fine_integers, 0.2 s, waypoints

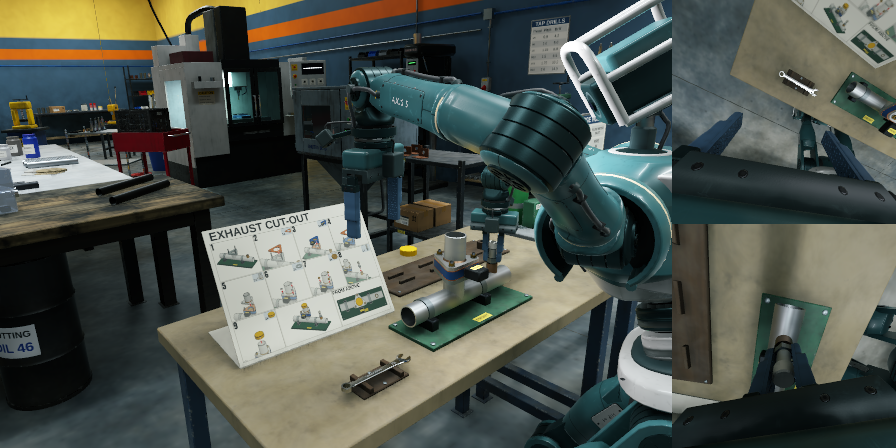R 340 -171 105, 0 0 -100, -99 -17 0, 22. L 351 370 336, 0 0 -100, 0 -100 0, 110. Base. Camera -59 1002 554, 59 -76 -28, -80 -60 -4
33967,-17110,10487,24037,-20219,-44,2151,35126,37017,33583,-31406,-21,-15,11000,0,0,0

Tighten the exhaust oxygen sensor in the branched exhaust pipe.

34152,-17093,10387,18540,-25231,54,1799,35168,37049,33541,-31412,-21,-3,11000,9,0,0
